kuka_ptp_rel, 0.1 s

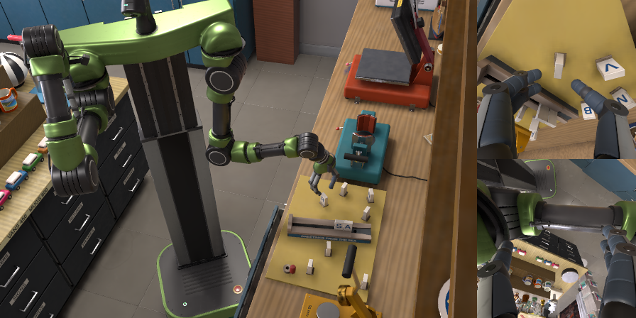R joints 8 91 122 5 107 -5, 230 -251 1618, 0 0 -100, 100 0 0, 126, tips 0 -75 146, 12 74 147, -12 74 147. L joints 61 -15 124 -17 -75 -137, 244 522 967, 18 -4 -98, -18 98 -7, 43, tips 0 31 146, 12 -30 147, -12 -30 146. Torso joints 749. Base. Camera 1437 -13 2437, -70 12 -70, 26 96 -8

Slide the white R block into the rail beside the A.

L: PTP_REL {A1 -0.18, A2 -0.17, A3 -1.29, A4 -0.22, A5 1.34, A6 0.60}
L: GRIP(38.2)
L: SET_thumb({thumb_x 0.0, thumb_y -4.3, thumb_z 0.0})
L: SET_index({index_x 0.0, index_y 4.1, index_z 0.1})
L: SET_middle({middle_x 0.0, middle_y 3.7, middle_z 0.1})
